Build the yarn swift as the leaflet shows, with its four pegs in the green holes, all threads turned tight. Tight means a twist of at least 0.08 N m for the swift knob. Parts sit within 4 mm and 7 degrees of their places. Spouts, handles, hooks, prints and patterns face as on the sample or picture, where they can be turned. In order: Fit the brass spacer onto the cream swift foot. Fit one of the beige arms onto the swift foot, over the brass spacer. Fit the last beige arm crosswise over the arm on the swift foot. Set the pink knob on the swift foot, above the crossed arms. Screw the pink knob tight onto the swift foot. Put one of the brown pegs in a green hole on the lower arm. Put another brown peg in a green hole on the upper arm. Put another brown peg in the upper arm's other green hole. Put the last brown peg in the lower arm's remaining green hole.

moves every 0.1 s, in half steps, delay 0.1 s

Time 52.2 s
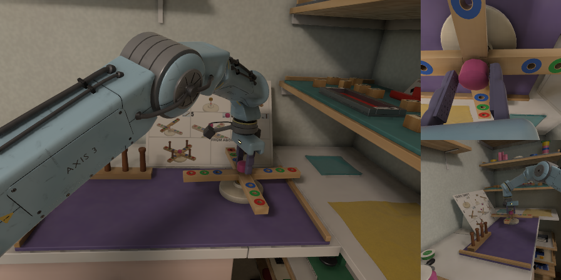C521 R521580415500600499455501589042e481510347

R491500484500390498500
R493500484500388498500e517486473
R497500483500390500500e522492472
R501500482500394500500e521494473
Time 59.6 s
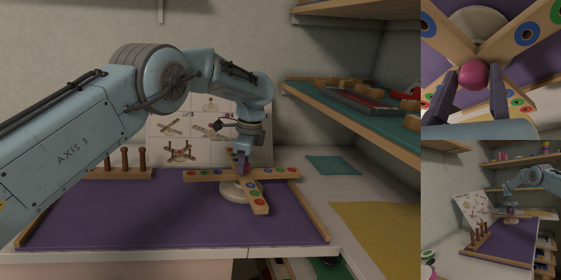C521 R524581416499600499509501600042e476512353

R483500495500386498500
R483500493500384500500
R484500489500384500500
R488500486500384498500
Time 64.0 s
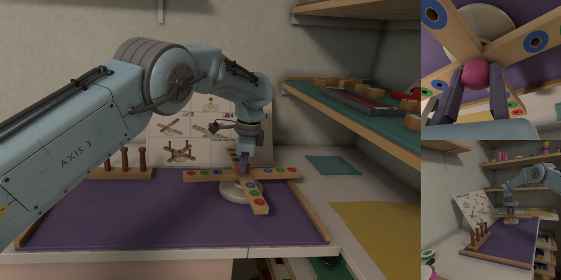C521 R525581414499600499534501594032e477512351

R511498494500610500500e498500502
R509498494502608500500e496494499
R506498491502606502500
R504498491502606500500
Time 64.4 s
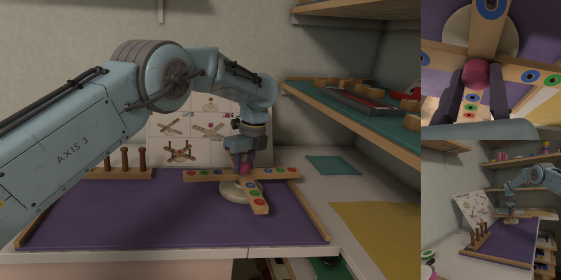C521 R527581413499600500587501549032e477512352

R500498488502608500500
R498498487502606502500
R494498489500606502500
R492498490500604502500
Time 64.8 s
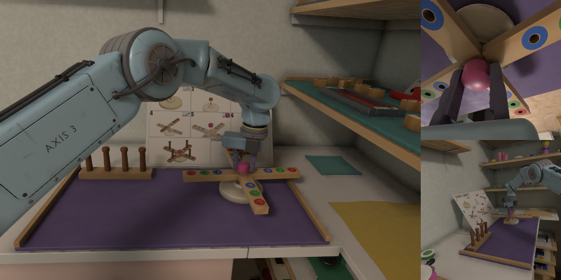C521 R528581409500600500592500462032e471508354

R491498492502590502500
R491498496502570500500
R492498499502542500500
hold
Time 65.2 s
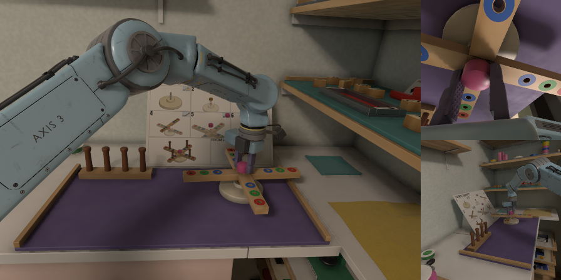C521 R526581407501600500560500420032e467507356

hold
R500500500500500500500
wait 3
R500500500500498500510
hold
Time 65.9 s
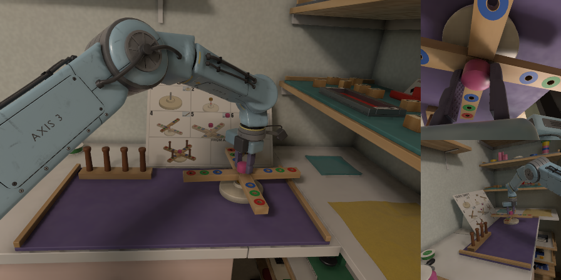C521 R526581407501600500560500420032e466507356

R500500500500500500500
hold
hold
R502500502502480500500
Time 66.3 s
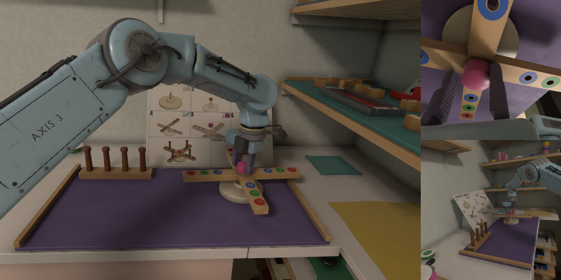C521 R526581407501600500560500420042e467507356

R505498505502454502500
R506498509500426500500
R508500514500404500500
R505500515500394500500
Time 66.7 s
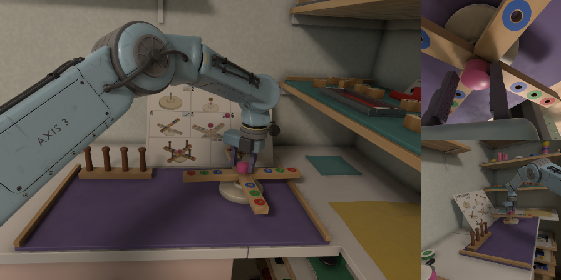C521 R528581409500600501591501459042e471508354

R503500517500390500500
R501500518500390498500
R497500518500392498500
R493502515500392500500
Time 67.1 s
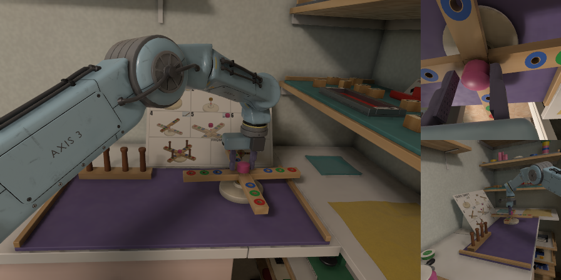C521 R528581413499600501592500539042e475511353

R490502512498390500500
R488500512498392498500
R484498509500390500500e512498490
R483500505500390500500e513494486
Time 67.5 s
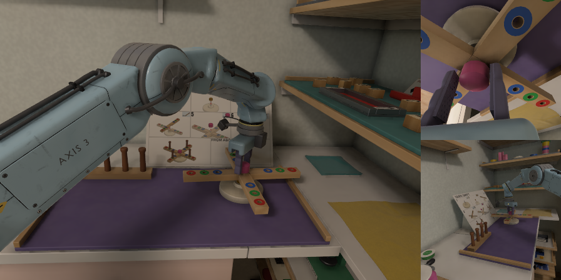C521 R525581415499600500534501594042e477512352

R484500501500388500500
R480500498500386498500
R483500493500384498500
R486500489500388500500
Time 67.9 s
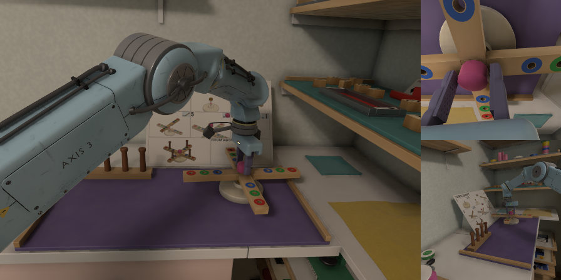C521 R521581415500600499450500587042e479509348

R488500488498388500500
R491500484500386498500
R493500482500388500500
R497500481500390500500e522488470
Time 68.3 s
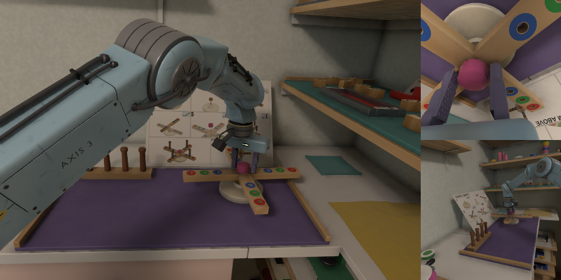C521 R519581412500600499402501520042e481506344

R501502482500390500500e524492470
R506500481500392498500e522494472
R507500485500394498500e521498475
R511500486500396500500
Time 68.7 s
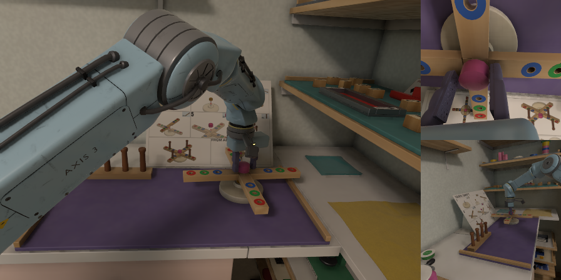C521 R519581408501600500419501442042e486504338

R512500490500410500500
R511502496500428500486
R508500500500458500500
R504500501500484500500
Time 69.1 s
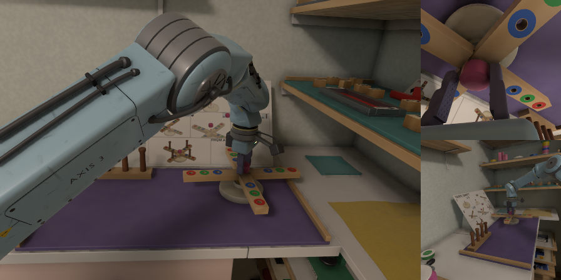C521 R522581407501600500459501409036e489506336

hold
R500500500500500500500
hold
R498500500500502500494
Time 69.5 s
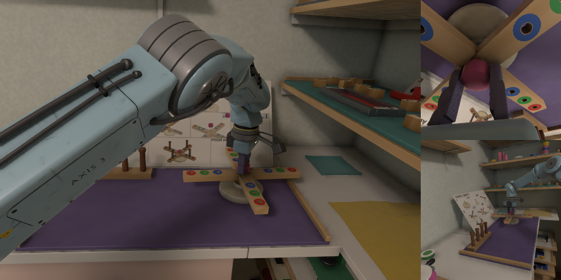C521 R522581407501600500461501408033e489506336

R496500501500522500500
R493500503500546500500
R491500506500572500500
R490500510500592500500
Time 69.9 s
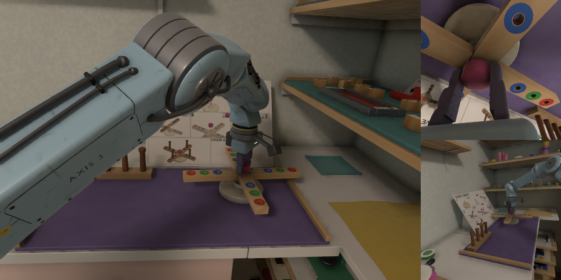C521 R521581408501600500434501425033e487505337

R490500512500602500500e485500517
R493500515500604500500
R495498515500608502500
R499498518502610500500
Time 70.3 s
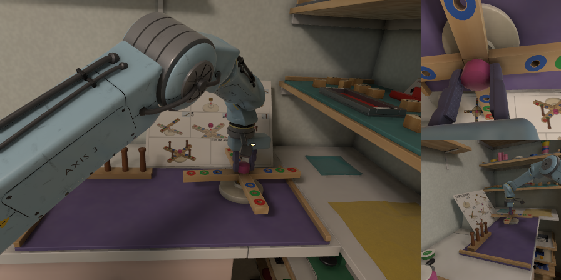C521 R519581410501600499400501494033e483506342

R501498516502612500500
R505498517500612500500
R507498516500612502500
R510498514502614500500
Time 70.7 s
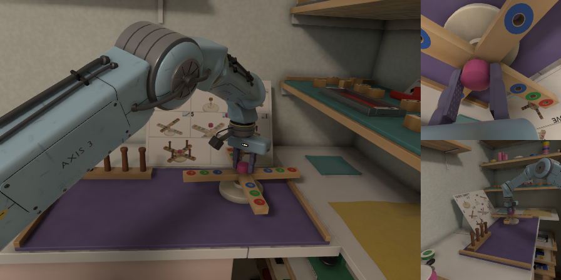C521 R521581414500600499430501571033e479508347

R512498510502612500500
R513498507502612500500e500514512
R513498505502612500500
R514498501502612502500
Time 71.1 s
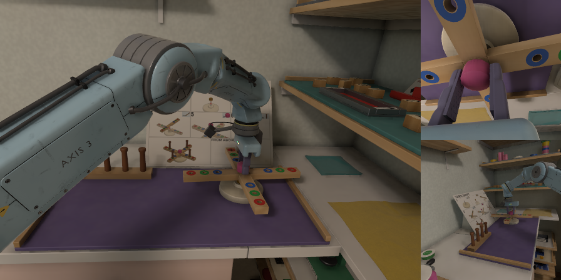C521 R524581415500600499506501600033e478511350

R513498496502614502500
R511498494502614500500
R510498492500612500500
R506498489500608502500
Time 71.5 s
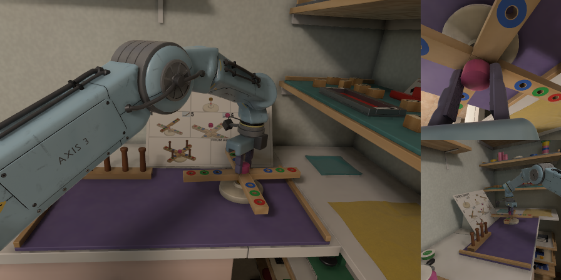C521 R527581413499600500579501562033e476512352

R504498489502608502500
R500498488502608500500
R498498487500606502500
R494500487500608502500
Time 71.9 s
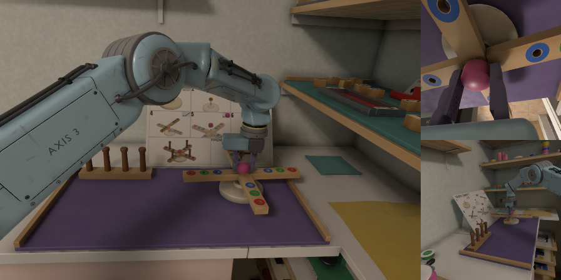C521 R528582410500600500599500485033e472510354

R492498488502602500500e479482504
R491498492502584502500
R491498496502562502500
R494498499502532500500
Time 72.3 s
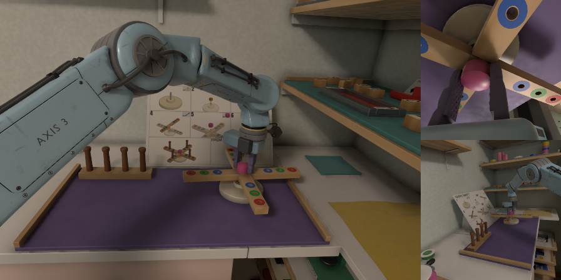C521 R527582408500600500574500433033e469508355

hold
hold
R500500500500500500500
hold
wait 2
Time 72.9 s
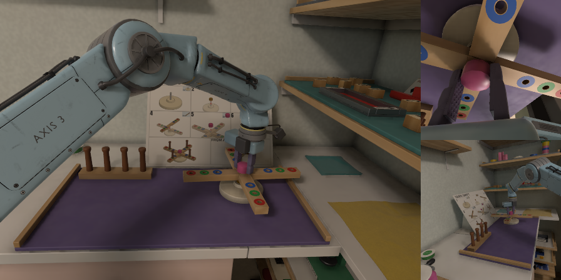C521 R527582407501600500567500426033e467507355

hold
R500500500500500500500
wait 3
R500500500500498500510
R500500500500498500509
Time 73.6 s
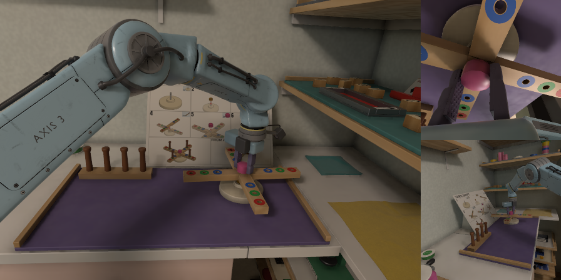C521 R527582407501600500567500425033e467507355

hold
hold
R500500502502488500500
R503500505502462502500
